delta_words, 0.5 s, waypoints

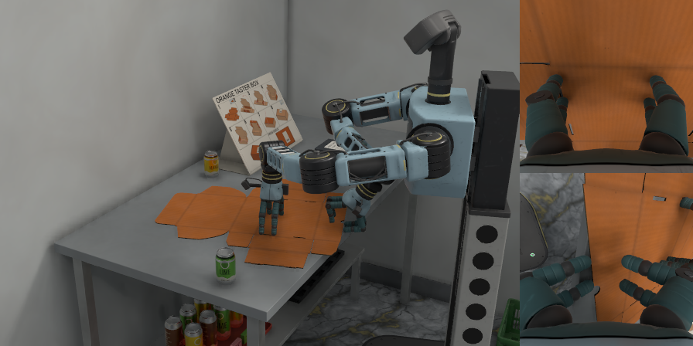R 224 915 1783, -53 84 11, -82 -55 16, 33, tips 19 -25 109, 19 25 109, -19 25 109, -19 -24 109. L 32 908 1807, -1 100 0, 19 0 98, 112, tips 19 66 131, 19 -67 131, -19 -67 131, -19 66 131. Base. Camera 922, 0 38 92, 100 0 0

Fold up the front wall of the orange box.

R left 13 up 1 away 3 tipaway 0 open 1t500499501i500501500m500501500r500499500 L down 15 near 1 tipaway 0 close 10t500498501i500505502m500504502r500496501 B500500500
